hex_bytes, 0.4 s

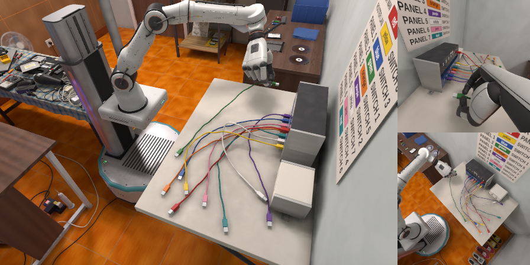R 276 605 832, 40 87 -27, -45 -6 -89, 0, tips 25 51 154, 26 81 156, 9 64 89, -15 61 80, -31 59 73. Base. Camera 698, -4 73 68, 100 5 0

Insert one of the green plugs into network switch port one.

830B17AD17707EF914FFF800800800800800800800800800800800800800800800800800800
